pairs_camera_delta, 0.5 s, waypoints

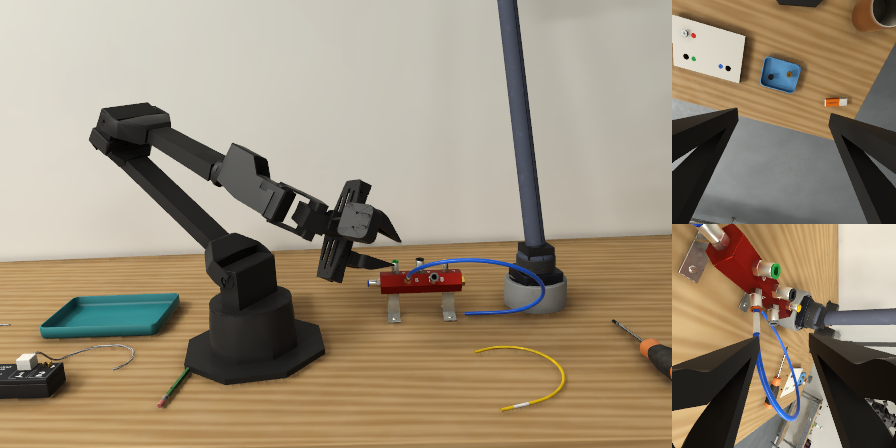R 85 41 992, 81 35 47, 29 -94 18, 36. L 816 -144 780, 1 97 23, 99 -4 14, 66. Camera 437, -6 -96 -26

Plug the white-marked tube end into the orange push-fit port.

R: position x=-9 y=-24 z=-14 rotation rx=-1.3 ry=-0.9 rz=+0.3 | L: position x=+0 y=+0 z=+0 rotation rx=-0.1 ry=-0.1 rz=+0.2
